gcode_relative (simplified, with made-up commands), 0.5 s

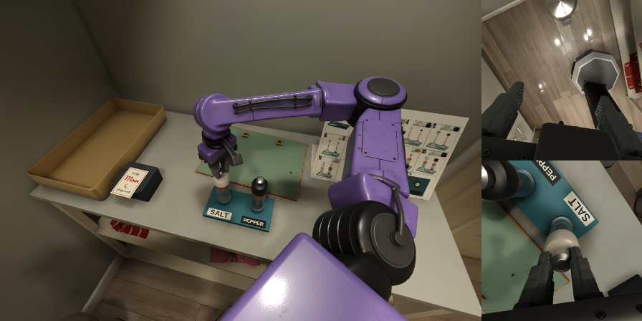R 426 -272 189, 0 0 -100, -3 100 0, 25. L 364 434 458, 0 0 -100, 0 -100 0, 94. Base. Head -43 49. Camera 106 -53 683, 47 -45 -76, -69 -73 0

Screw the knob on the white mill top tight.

T1 G91 G1 X-0.7 Y0.0 Z-0.1 A0.2 B-0.3 C-53.9 S13.5
